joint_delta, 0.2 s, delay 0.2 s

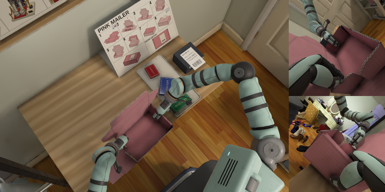R joints 109 51 -122 94 -4 37 66, 491 -65 891, -2 22 -98, -5 97 22, 12, tips 12 30 102, 14 55 104, 2 55 105. L joints 52 62 -36 111 108 -71 -13, 497 160 938, 19 -5 -98, -20 98 -9, 0, tips 11 -37 104, 18 -40 105, 4 -42 105. Torso joints 219. Base. Camera 217 257 2222, 28 -23 -93, -64 -77 0

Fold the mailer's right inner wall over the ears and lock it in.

R468522528498508514468488t504522490i503480492m501489495 L499499499499500500499500t504484492i498514493m500507496 B500500500
